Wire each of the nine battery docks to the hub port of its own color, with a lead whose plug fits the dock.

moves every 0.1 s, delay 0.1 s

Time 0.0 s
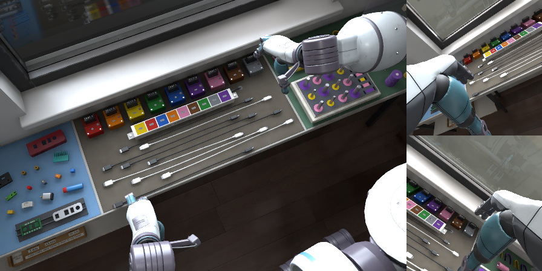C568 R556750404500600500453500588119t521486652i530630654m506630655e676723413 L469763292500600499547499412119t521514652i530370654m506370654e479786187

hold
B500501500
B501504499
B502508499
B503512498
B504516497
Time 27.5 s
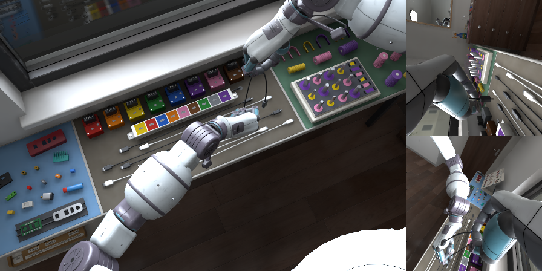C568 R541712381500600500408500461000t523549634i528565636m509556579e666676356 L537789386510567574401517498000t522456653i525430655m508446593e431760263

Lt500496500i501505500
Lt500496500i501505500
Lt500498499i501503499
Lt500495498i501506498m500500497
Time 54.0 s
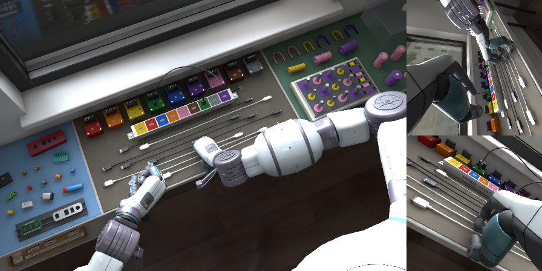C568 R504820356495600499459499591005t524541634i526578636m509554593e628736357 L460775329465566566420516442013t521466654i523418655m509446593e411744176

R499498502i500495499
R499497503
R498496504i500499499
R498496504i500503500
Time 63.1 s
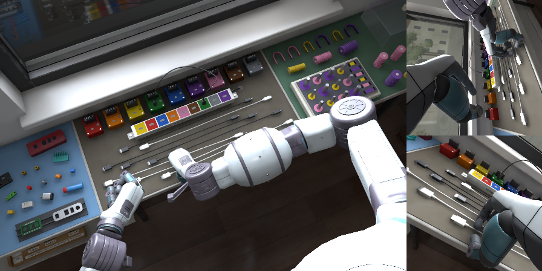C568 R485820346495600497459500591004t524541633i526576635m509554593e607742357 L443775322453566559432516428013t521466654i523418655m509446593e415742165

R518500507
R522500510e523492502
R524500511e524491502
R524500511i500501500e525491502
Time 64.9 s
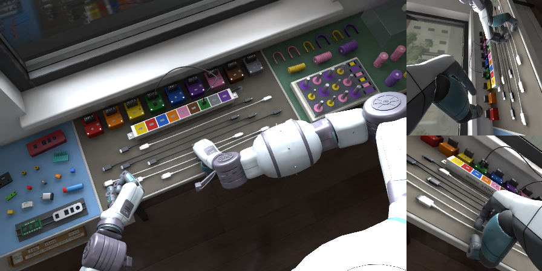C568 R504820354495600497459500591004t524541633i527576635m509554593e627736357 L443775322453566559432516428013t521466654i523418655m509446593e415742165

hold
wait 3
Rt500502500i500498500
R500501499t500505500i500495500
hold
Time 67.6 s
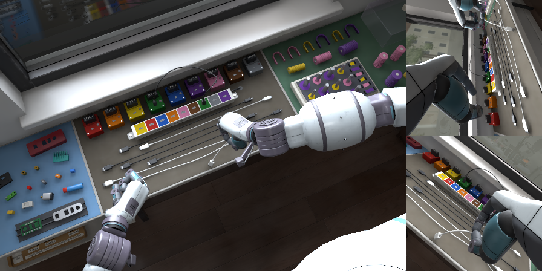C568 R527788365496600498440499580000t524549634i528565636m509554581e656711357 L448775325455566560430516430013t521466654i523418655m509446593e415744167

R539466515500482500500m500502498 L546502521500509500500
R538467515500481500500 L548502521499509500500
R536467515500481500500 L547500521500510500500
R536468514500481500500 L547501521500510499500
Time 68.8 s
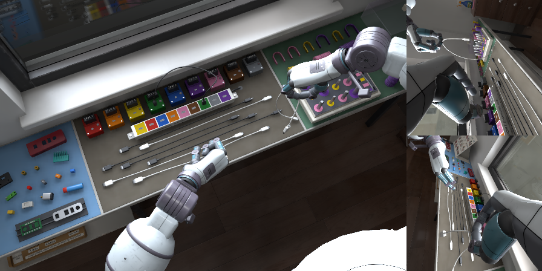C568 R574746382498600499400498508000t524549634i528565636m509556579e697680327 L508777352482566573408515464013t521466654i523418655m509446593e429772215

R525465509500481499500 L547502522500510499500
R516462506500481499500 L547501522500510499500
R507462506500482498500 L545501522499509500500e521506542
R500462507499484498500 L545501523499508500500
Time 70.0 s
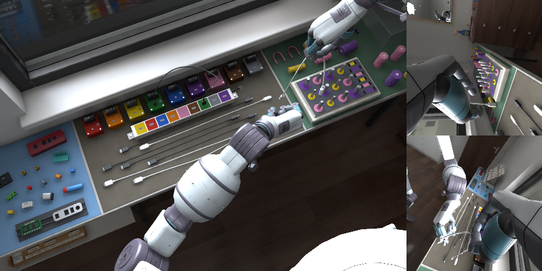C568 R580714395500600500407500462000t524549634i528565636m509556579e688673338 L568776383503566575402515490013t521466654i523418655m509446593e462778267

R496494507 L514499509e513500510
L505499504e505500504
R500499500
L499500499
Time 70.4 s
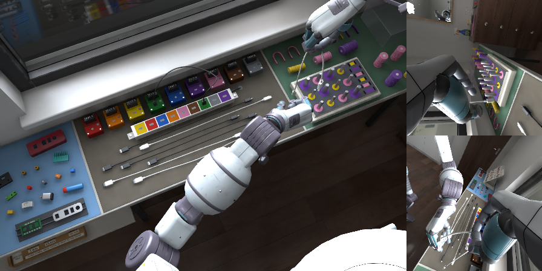C568 R579711397500600500408500461000t524549634i528565636m509556579e686672341 L573776387503566575402515490013t521466654i523418655m509446593e469778272

L499501499500501500500
hold
hold
hold
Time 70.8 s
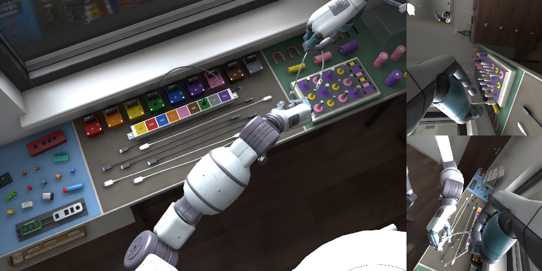C568 R579711397500600500408500461000t524549634i528565636m509556579e686672340 L573776387503566575402515491013t521466654i523418655m509446593e468777272

hold
hold
hold
hold
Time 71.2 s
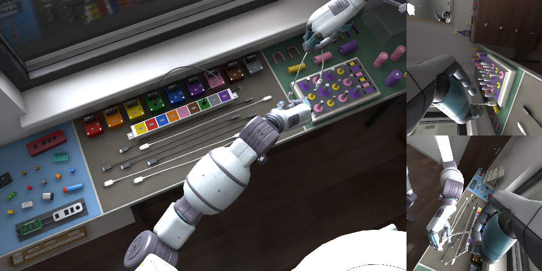C568 R579711397500600500408500461000t524549634i528565636m509556579e686672340 L573776387503566575402515491013t521466654i523418655m509446593e468777272

hold
hold
hold
hold
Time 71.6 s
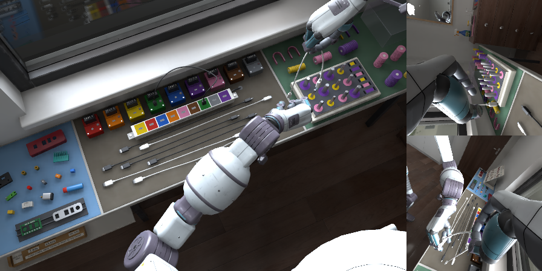C568 R579711397500600500408500461000t524549634i528565636m509556579e686672340 L573776387503566575402515491013t521466654i523418655m509446593e468777272

hold
hold
hold
hold
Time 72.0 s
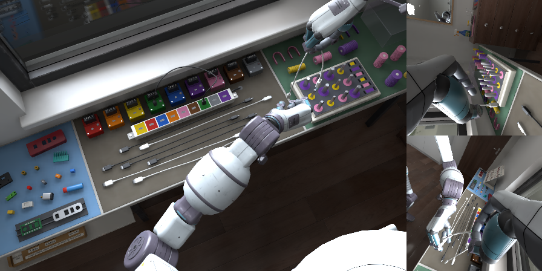C568 R579711397500600500408500461000t524549634i528565636m509556579e686672340 L573776387503566575402515491013t521466654i523418655m509446593e468777272

hold
hold
hold
hold
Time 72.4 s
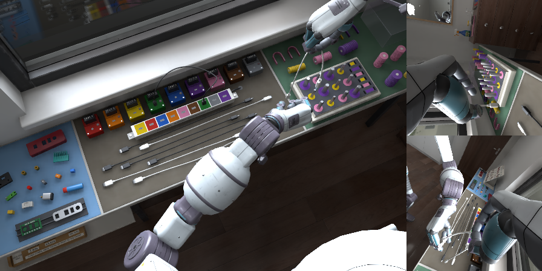C568 R579711397500600500408500461000t524549634i528565636m509556579e686672340 L573776387503566575402515491013t521466654i523418655m509446593e468777272

hold
hold
hold
L502505505
L503511511
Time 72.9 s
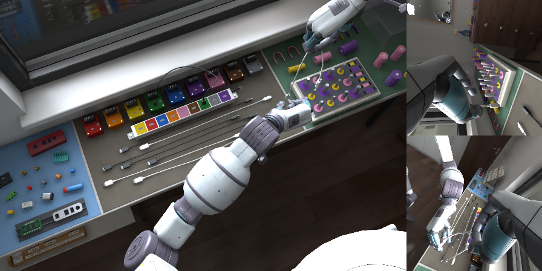C568 R579711397500600500408500461000t524549634i528565636m509556579e686672340 L573776387503566575402515491013t521466654i523418655m509446593e468777272

L504517517
R500500501500499500500 L505519520500500499500
L505517517
R500500500500500500500 L503512512
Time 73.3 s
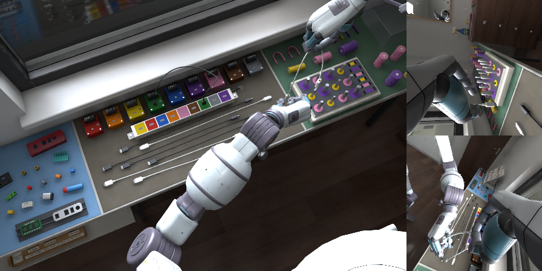C568 R579711397500600500408500461000t524549634i528565636m509556579e686672341 L575782393504566575402516491013t521466654i523418655m509446593e471776275

L501506506501500500500
hold
hold
hold
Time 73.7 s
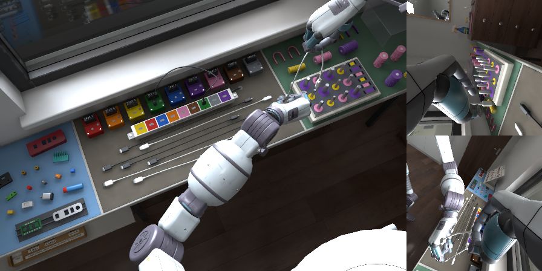C568 R579711397500600500408500461000t524549634i528565636m509556579e686672341 L576786396504565575402516491013t521466654i523418655m509446593e472776276

L498503505t500496500i500502500
L497506510t500493500i501505500
L498506511500500499500
L500504508t500494500i501505500
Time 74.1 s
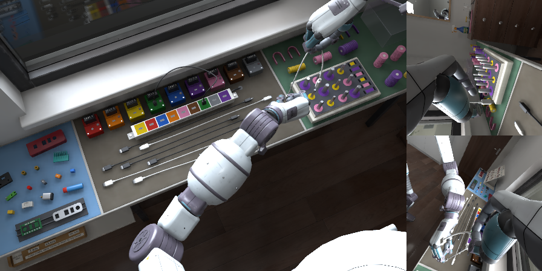C568 R579711397500600500408500461000t524549634i528565636m509556579e686672341 L575787398504565576402516491009t521463654i523420655m509446593e472775277

L500502505t500495500i500505500
L500501503t500495499i500505500
Lt500494499i501505500
L500500501t500495500i501505500
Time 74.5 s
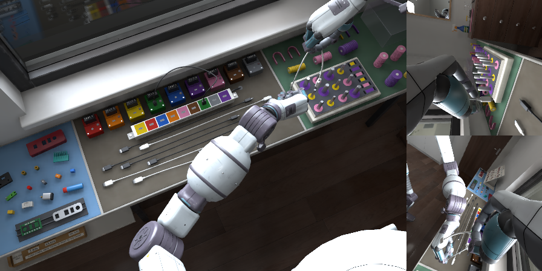C568 R579711397500600500408500461000t524549634i528565636m509556579e686672341 L575788401504565576402517491000t522456654i524426655m509446593e472775278

Li501505500
Lt500497500i500505500
Lt499500500i501506500
Lt500497499i500504499
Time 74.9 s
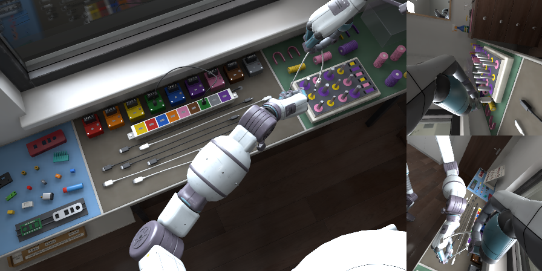C568 R579711397500600500408500461000t524549634i528565636m509556579e686672341 L575788401504565576402517491000t522452654i525430656m509446593e472774278

Lt500493498i501506498m500500497
R497501500 L497500499500499500500m500501496
R490504499500500501500 L488499496
R482506499 L475497493500498501500m500500496e486504487
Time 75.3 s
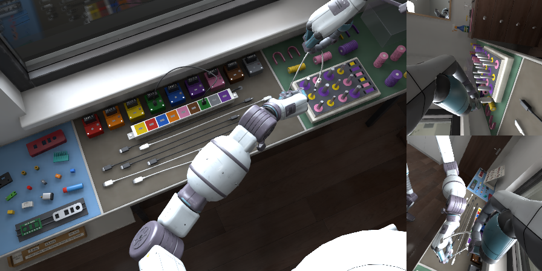C568 R579712397500600500408500461000t524549634i528565636m509556579e685672341 L575788401504565576402517490000t522452654i525431656m509446591e472775278

R473507499499500502500 L461495489500497501500
R466508498499499503500 L454494486501496500500m500499497
R464510498499499503500 L450493486501495500500
R464511498499500503500e482500515 L450493487501495501500
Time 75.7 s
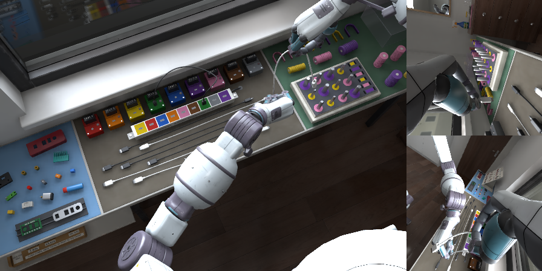C568 R568715397497600499408497460000t524549634i528565636m509556579e681673345 L560786397500565576402516487000t522452654i525431656m509446587e463776270

R465510499499500503500 L451494486500496501500t500493498i501507498m500500498
R466510499499500503500 L451494486500496501500t500492498i501508498m500500497
R465511499499499503500 L450494486501496500500
R465511498499499503500 L450494486501495500500i501508497m500499498e471494471
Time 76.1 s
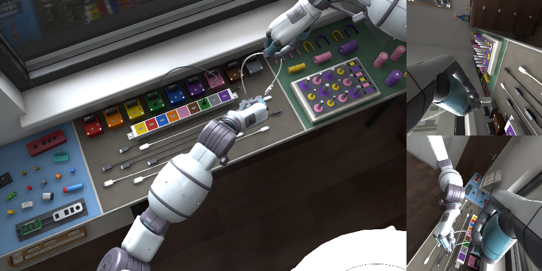C568 R553719396493600497409493460000t524549634i528565636m509556579e672674352 L538783391495564576403515480000t522452654i524432656m509446584e448774260

R464511498499500503500 L450494486500495501500t500491497i501508497m500499498e472493472
R465510498499500503500 L451493486500496501500e472490473
R465511498499500504500 L451494486501496501500e471488472
R465510499499500504500 L450493486501495501500
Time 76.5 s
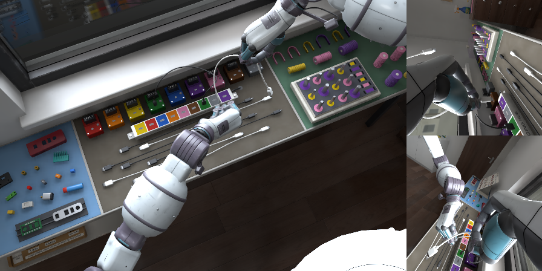C568 R537724395490599495409489459000t524549634i528565636m509556579e662676358 L517781384489564576405515474000t521451654i524431656m509445582e435771248

R465512499499500503500e476505513 L450494485500495500500
R465511498499499503500e475504512 L450494486500496501500
R464510498499499503500e475506511 L450493487501496501500m500500501
R465510499499500503500e475508511 L450493487501495501500
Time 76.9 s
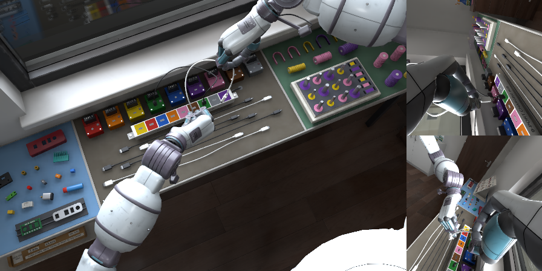C568 R522729395485599493410484459000t524549634i528565636m509556579e652678364 L495778378484563576406514468000t521451654i524431656m509445582e423764235

R465512498499500503500e475510510 L451495485500495500500
R466511499499500503500e474510509 L451494485501496500500
R465508499499500504500e474508508 L450491487501496501500
R465512498499500503500e473510508 L450496487500496501500
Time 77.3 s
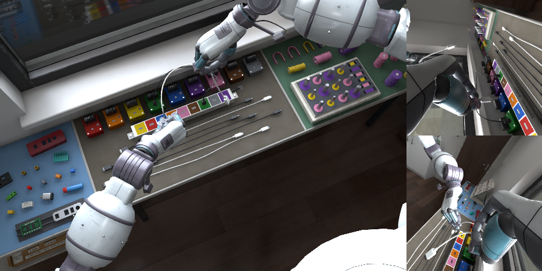C568 R506733394481598491411479459000t524549634i528565636m509556579e640682368 L474775372478562576409514462000t521451654i524431656m509445582e412755222

R465513498499500503500e472511508 L449497491500496501500
R465509499499499503500e472510507 L449497499501496501500
R465510499499500503500e472511506 L451501510501497500500
R465512498499500503500e472512504 L454507520500498500500
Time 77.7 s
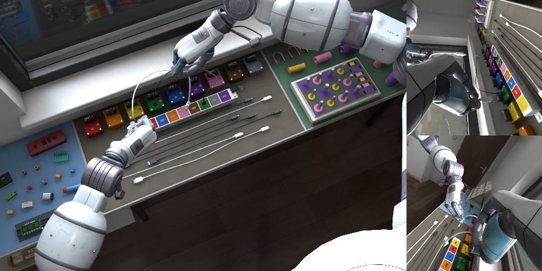C568 R491737393478597489413475458000t524549634i528565636m509556579e628686372 L452773369473561575411513457000t521451654i524431656m509445582e403743213

R466510499500500503500e472511503 L460510529
R466509500500500503500e472510503 L467515533
R468512499499500503500e472512502 L474526529500499500500
R469510499499500503500e474511501 L479532523
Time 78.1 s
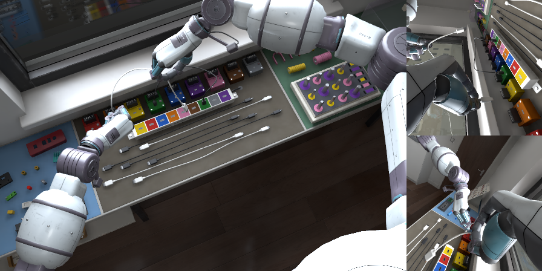C568 R476742393474596487414471458000t524549634i528565636m509556579e615691374 L434777380472561574411513456000t521451654i524431656m509445582e400738220

R471507498499500503500e475509500 L486535516
R474508498499500503500 L493537510
R479507499 L498532505
R485503499 L500522503
